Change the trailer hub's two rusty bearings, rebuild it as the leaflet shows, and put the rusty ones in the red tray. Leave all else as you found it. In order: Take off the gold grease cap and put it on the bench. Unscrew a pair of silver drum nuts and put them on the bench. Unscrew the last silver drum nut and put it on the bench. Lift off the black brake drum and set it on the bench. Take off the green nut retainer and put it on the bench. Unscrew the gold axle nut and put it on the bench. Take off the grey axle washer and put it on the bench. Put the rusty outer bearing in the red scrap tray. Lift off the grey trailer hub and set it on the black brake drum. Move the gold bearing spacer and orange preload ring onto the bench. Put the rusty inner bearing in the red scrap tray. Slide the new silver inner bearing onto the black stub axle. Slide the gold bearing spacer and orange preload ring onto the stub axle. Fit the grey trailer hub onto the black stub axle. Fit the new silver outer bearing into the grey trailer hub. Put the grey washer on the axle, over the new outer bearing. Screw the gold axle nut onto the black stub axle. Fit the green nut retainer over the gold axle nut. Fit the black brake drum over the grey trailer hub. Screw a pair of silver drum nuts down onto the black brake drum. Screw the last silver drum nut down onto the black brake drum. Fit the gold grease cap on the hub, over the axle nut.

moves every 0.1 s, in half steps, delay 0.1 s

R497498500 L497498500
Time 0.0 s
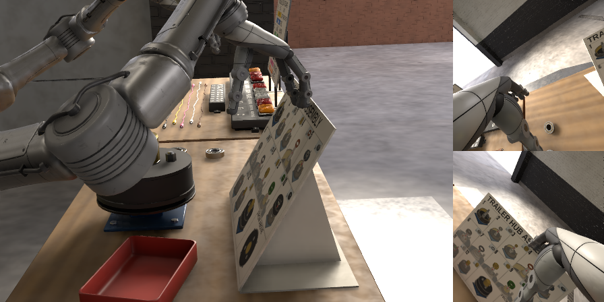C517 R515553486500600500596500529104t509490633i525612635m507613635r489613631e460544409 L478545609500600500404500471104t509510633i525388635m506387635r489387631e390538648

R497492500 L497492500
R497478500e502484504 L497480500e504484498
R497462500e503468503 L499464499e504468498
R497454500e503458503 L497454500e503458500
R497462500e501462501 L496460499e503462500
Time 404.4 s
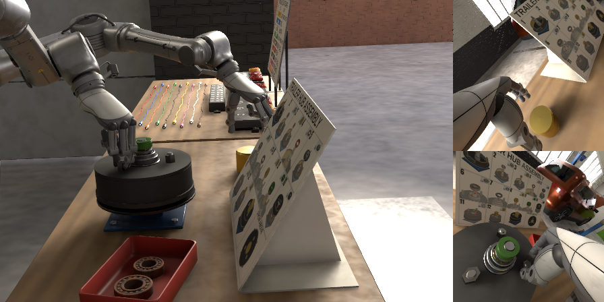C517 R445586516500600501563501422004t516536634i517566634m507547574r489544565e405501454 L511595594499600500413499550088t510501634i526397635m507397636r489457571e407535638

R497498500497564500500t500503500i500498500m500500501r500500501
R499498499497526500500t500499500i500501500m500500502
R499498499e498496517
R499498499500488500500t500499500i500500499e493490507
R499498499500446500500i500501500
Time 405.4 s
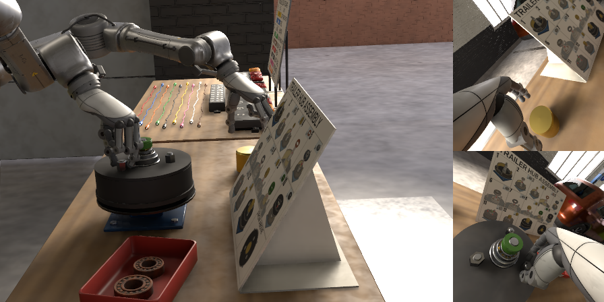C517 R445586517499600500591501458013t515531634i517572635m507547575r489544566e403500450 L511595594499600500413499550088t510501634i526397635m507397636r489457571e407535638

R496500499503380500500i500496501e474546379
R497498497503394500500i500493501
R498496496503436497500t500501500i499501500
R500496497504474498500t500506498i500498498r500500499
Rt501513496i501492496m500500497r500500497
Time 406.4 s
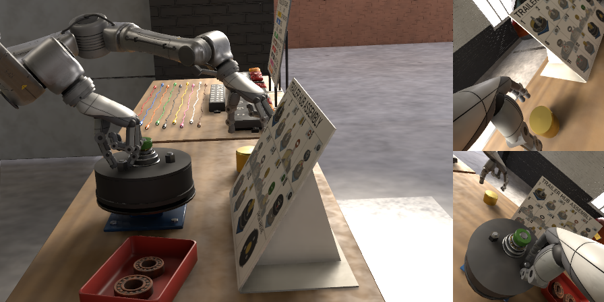C517 R445586516499600501600501494005t516536633i517567634m507548575r489543567e400506431 L511595594499600500413499550088t510501634i526397635m507397636r489457571e407535638

R499498501499618499500t501516495i501488496m500500497r500501497e522468631
R500498500497620500500t501517495m500500497r500501497
R500498500497620500500t501517495m500500497r500501497
R500498500497606500500t501511497i501492498r500500499
R499498499497564500500t500503499i500498500m500500501r500500501
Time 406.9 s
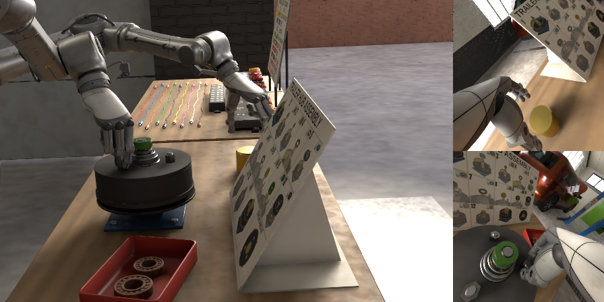C517 R445586516500600502546501411005t516536634i517567634m507548571r489544562e405499460 L511595594499600500413500550088t510501634i526397635m507397636r489457571e407535638

R499498499497526500500t500499500i501500500m500500502
Rt500499500i501500500
Rt500499500i500501500
hold
hold
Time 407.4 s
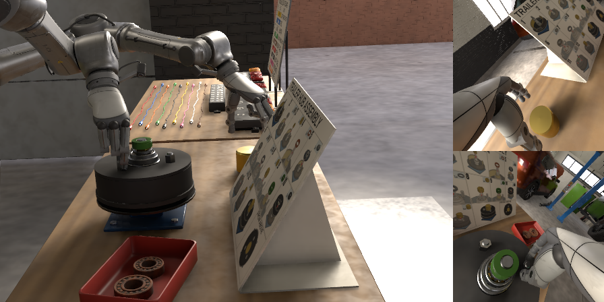C517 R445586516500600500527500404008t516534634i517568634m507548572r489544564e406500467 L511595594499600500413499550088t510501634i526397635m507397636r489457571e407535638

R499498499500454500500e496498472
R499498499500408500500
R496498496500382500500
R496498496501380501500t500497500i500501500m500500502r500499503e487518389
R497498497503382500500
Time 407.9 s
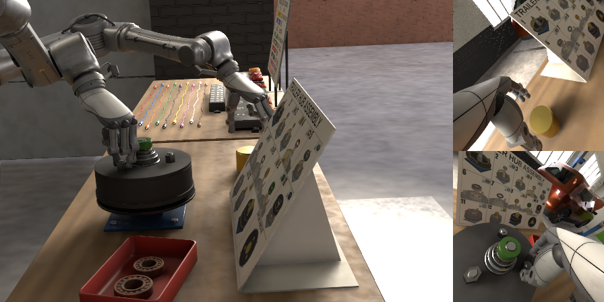C517 R445586517500600499578500438009t516533634i517569634m507548572r489544564e404500456 L511595594499600500413499550088t510501634i526397635m507397636r489457571e407535638

R497500497503382500500t500499500i499502501m499499508r500499507e480538376
R497500497503380500500i499499501
R496498496503388500500t500500501
R497498494504426498500i500495500
R497498497504468498500t500499500i501495500e489512471
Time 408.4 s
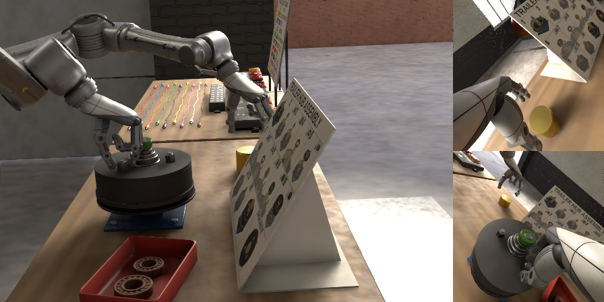C517 R445586516499600499595501531011t515531634i516570636m507546580r489543571e399508428 L511595594499600500413499550088t510501634i526397635m507397636r489457571e407535638

Rt501505499i501495499m500501500
R499498501500506500500t501513497i502489497m500500497r500501498
R497498500500546500500t502519495i503483494r500500497
R497498500500588500500t502518494i503482493m500500496r500500497
R497498503500612500500t501518494i502482493m500500497r500500497e531464607
